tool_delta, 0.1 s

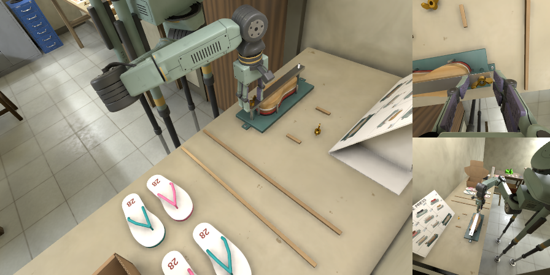R 58 530 587, 1 100 0, -85 1 -52, 49. Base. Camera 632, -13 76 64, 99 17 0

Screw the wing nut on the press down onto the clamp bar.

R499499500500500443500 B500500500
